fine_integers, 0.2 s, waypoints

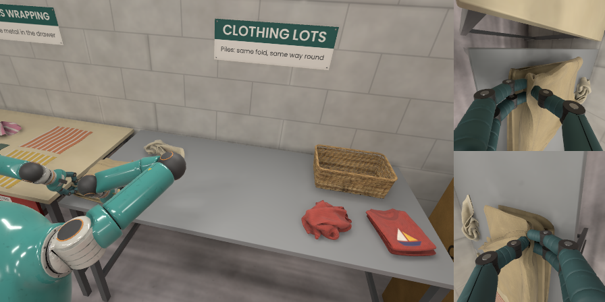R 466 -92 59, 64 -2 -77, -77 2 -64, 0, tips 0 -8 144, 12 5 145, -12 9 146. L 476 145 62, 64 -2 -77, 77 -2 64, 1, tips 0 10 144, 12 -10 144, -12 -7 145. Base. Camera -277 -675 828, 84 16 -52, 22 -98 4
46615,-9234,5909,-17963,18483,-6701,0,0,-842,14450,1152,483,14525,-1151,857,14578,47637,14538,6168,18401,17838,6437,98,0,960,14379,1151,-991,14426,-1151,-704,14549,0,0,0

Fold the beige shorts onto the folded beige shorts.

46615,-9235,5709,-17953,18483,-6705,0,0,1510,13019,1152,-1279,13595,-1151,-1004,13642,47775,14518,5867,18414,17851,6423,43,0,-1167,13103,1152,436,13763,-1151,1031,13609,22,12,0
